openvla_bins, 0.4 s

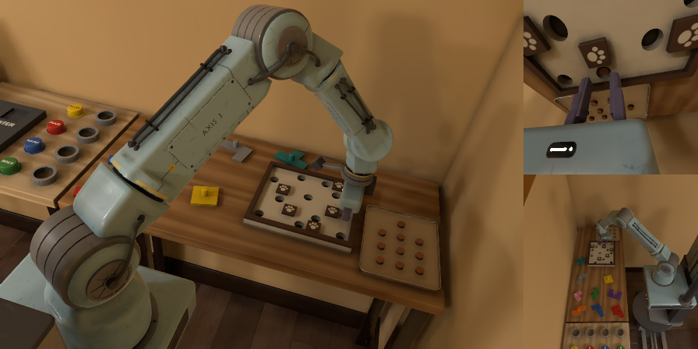R 200 73 989, -8 75 65, 30 -61 74, 28. Base. Camera 726, 7 -76 -65

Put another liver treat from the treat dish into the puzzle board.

163 137 118 134 83 88 99 128 128 128
